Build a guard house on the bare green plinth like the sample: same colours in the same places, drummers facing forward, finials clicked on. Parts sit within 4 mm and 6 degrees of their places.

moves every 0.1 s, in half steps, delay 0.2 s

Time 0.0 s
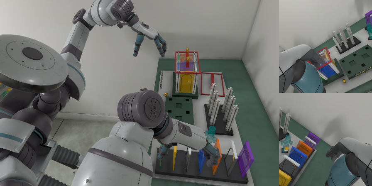C540 R524631331500600500600500490119t521486652i530630654m506630655e447618238 L502622474500600499400500510119t521514652i530370654m506370654e403604558

hold
R500496500 L500498500
R500488500e506502503 L498490500e496486499
R498478500e507500505 L498478500e492472499
R498468500e505490505 L498468500e490460499
R498460500e505480507 L498460500e488450496
R500450500e507474509 L500450500500500498500e487442494
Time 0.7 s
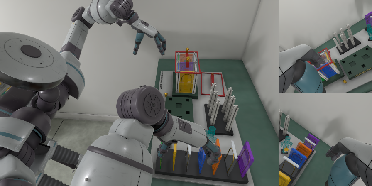C540 R524628331500600500600500490119t521486652i530630654m506630655e448618238 L502619474500600499400500510119t521514652i530370654m506370654e402601558

R500454500e507474509 L500452500e489444494
R500458500e501470506 L500458500e490450497
R500462500e499468504 L500462500e492454497
R500462500500500498500e499470504 L500464500e492456497
R500464500e499470504 L500462500e492456499
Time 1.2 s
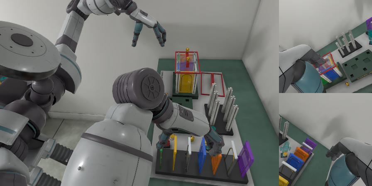C540 R524616331500600500600500490119t521486652i530630654m506630655e450612240 L502607474501600500400501510119t521514652i530370654m506370654e399586557

R500460500e499466504 L500460500e492452499
R500456500e499462506 L500456500e492448497
R500458502e499462504 L500458502e490450497
R500464502e499466504 L500464500e492456499
R500460500e499464504 L500460500e492454499
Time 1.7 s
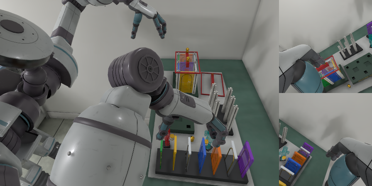C540 R524605331500600500600500490119t521486652i530630654m506630655e449603241 L502596474501600500400501510119t521514652i530370654m506370654e397573556

R500458500e497462504 L500458500e492452497
R498462500e495464503 L500462500e492454499
R498460500e495462503 L498462500e490452499
R500458500e495460503 L498458500e490450499
R500458500e495458503 L500456500e490448497
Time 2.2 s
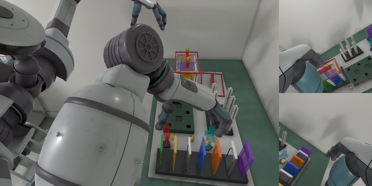C540 R524594331500600500600500490119t521486652i530630654m506630655e449593242 L502586474501600500400501510119t521514652i530370654m506370654e395561555

R500460500e493462503 L500460500e490452497
R500464500e493464503 L500464500500500498500e490454499
R500464500498500498500e492462503 L498462500e488450498
R500458500e490458503 L498460500e488444496
R498460500500500500500e489458505 L500460502e488442496
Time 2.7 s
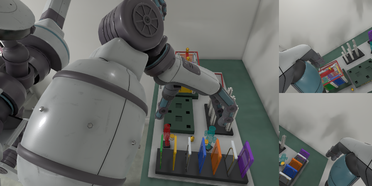C540 R524584331500600500600500490119t521486652i530630654m506630655e448583243 L502575474501600500400501510119t521514652i530370654m506370654e393547554

R498458500e487456504 L500460502e489438494
R500462500e487456504 L502462500e489434494
R502470500e483458504 L502468498e491434495
R504480501e481464503 L502478500500500502500e493440495
R504492499500500502500e490480503 L504490501e497460495
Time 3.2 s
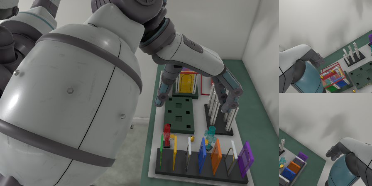C540 R524573331501600500600499490119t521486652i530630654m506630655e445571244 L502565474501600500400501510119t521514652i530370654m506370654e389531553

R504506499 L504502501
R504508501 L504506499
R502496500
L498494500500500500500
hold
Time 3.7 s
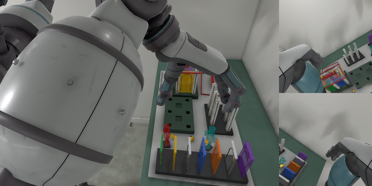C540 R525573331499600500600501490119t521486652i530630654m506630655e443567245 L503564474500600500400500510119t521514652i530370654m506370654e389522552

L496502499498500500500
L497540495493502505500
L493582491486506512500
L492604489481506518500
L488604488482506516500
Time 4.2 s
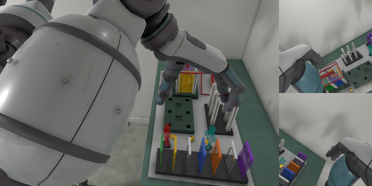C540 R524572330500600500600500490119t521486652i530630654m506630655e442567245 L501569473497600497401497511119t521514652i530370654m506370654e390524553

L482602485484506516500
L476600482486506514500
L473598480488504514500
L473600478488504514500
L473598478488504512500e503560510
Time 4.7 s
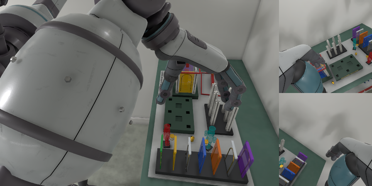C540 R524572331500600500600500490119t521486652i530630654m506630655e442567245 L496596468482597482403485518119t521514652i530370654m506370654e394545559

L469598477488504512500e495524505
L463592474488504510500e494506501
L460594472490504511500e500512502
L458590468490504511500e504520503
R500498500 L458590468490502511500e508522501
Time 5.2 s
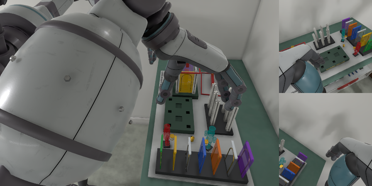C540 R524572331500600500600500490119t521486652i530630654m506630655e442567245 L487622461470591473406476524119t521514652i530370654m506370654e395558562

L455590465491502509500
L453584465493500509500
L449584462493500509500
L451584461495498509500
L455588465495494509500
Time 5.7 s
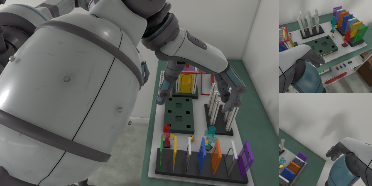C540 R524572331500600500600500490119t521486652i530630654m506630655e442566245 L475646452461586466409469527119t521514652i530370654m506370654e397566562

L458592470496492512500e502572498
L457592474498490512500e499578494
L458590472498490512500e493588491
L454588471500488512500e488588488
L448588468502488514500e488592484
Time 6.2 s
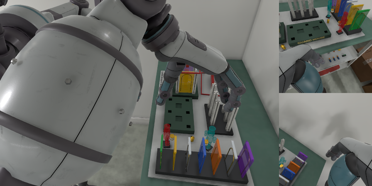C540 R524572331500600500600500490119t521486652i530630654m506630655e442567245 L462669443455580460411461523119t521514652i530370654m506370654e397586562

L445582464504488515500
L441578463506486515500
L437576463508486515500
L435572460508486517500
L431568460509486520500
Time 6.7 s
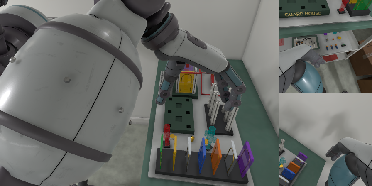C540 R524572331500600500600500490119t521486652i530630654m506630655e442567245 L448691434449574456415448511119t521514652i530370654m506370654e393610558

L427564459509484520500
L421556456511484522500
L423548459511484524500
L453528473508490515500
L483510490
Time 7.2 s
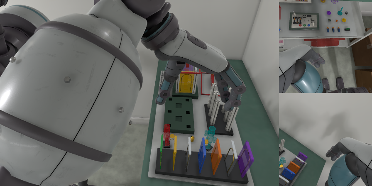C540 R524572331500600500600500490119t521486652i530630654m506630655e442567245 L428708423442567454426432495119t521514652i530370654m506370654e386632549

hold
hold
hold
Le485512492
Le464526483
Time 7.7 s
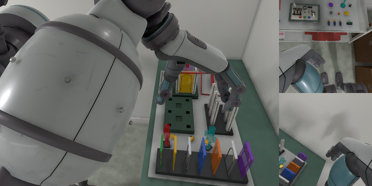C540 R524572331500600500600500490119t521486652i530630654m506630655e442567245 L424710420440565454430429491119t521514652i530370654m506370654e384639545

Le451536475
Le448540470
Le444544466
Le445544462
L500500498e445544458
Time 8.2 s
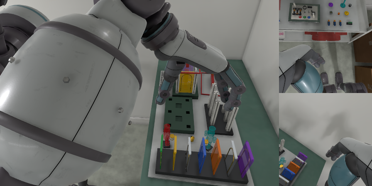C540 R524572331500600500600500490119t521486652i530630654m506630655e442567245 L424710421440565454430429491119t521514652i530370654m506370654e375645541

Le444544452
Le445544448
Le445544444
Le448542440
L500500498e449542436
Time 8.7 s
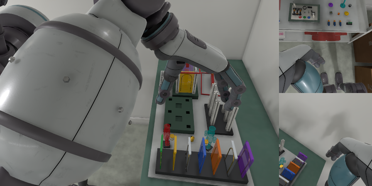C540 R524572331500600500600500490119t521486652i530630654m506630655e442567245 L424710421440565454430429491119t521514652i530370654m506370654e360656529

Le451540432
Le454540429
Le456538427
Le459536423
Le463534420
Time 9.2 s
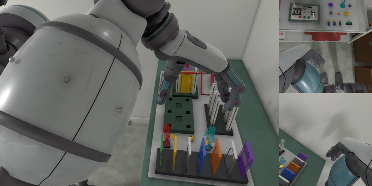C540 R524572331500600500600500490119t521486652i530630654m506630655e442567245 L424710421440565454430429491119t521514652i530370654m506370654e345667513

Le467532418
Le470528417
Le474526415
Le476524414
L500500498e480522412
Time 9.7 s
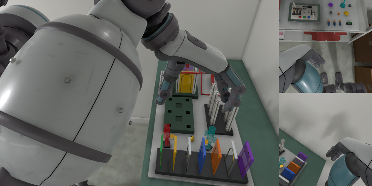C540 R524572331500600500600500490119t521486652i530630654m506630655e442567245 L424710421440565453430429491119t521514652i530370654m506370654e335675492

Le485520411
Le488516413
L500500498502502500500e494510441
Le499504476
hold
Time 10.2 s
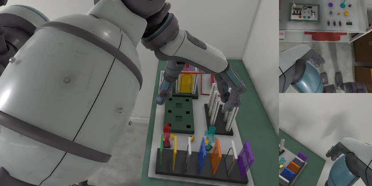C540 R524572331500600500600500490119t521486652i530630654m506630655e442567245 L424710421440565453430429491119t521514652i530370654m506370654e329681468

hold
L500500500
hold
B500501500
B500503500
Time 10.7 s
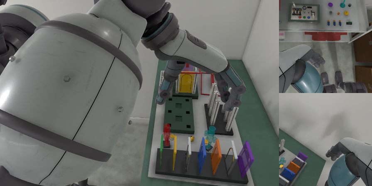C540 R524572331500600500600500490119t521486652i530630654m506630655e442567245 L424710421440566454430429491119t521514652i530370654m506370654e329681465

B501507499
B501511499
B502514498
B502517498
B503521498
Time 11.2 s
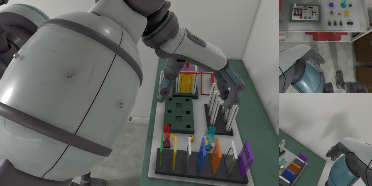C540 R525572333500600500600500490119t521486652i530630654m506630655e442567247 L425710423440566455430429491119t521514652i530370654m506370654e330681468

B503524498
B503527497
B503529497
L500500502 B504532497
B504534496
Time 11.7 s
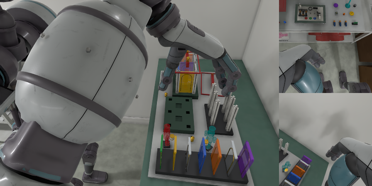C540 R527572344500600500599500489119t521486652i530630654m506630655e444567258 L428710435439566455430429492119t521514652i530370654m506370654e333681479

B504536496
B504537496
B505538496
B505539496
B505540496
